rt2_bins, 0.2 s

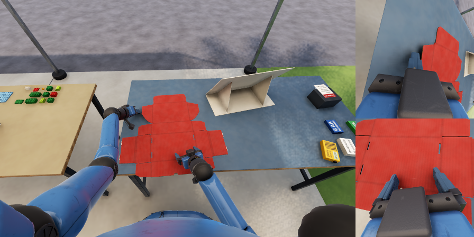R 451 -43 801, 67 25 -69, 35 -94 0, 94. L 724 251 801, 63 -34 -69, 8 -86 50, 0. Base. Head 0 54. Camera 102 0 1585, 59 0 -81, 0 -100 0

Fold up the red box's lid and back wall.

0 128 128 128 128 128 128 1 128 126 128 124 126 129 255 128 128 128 128 128
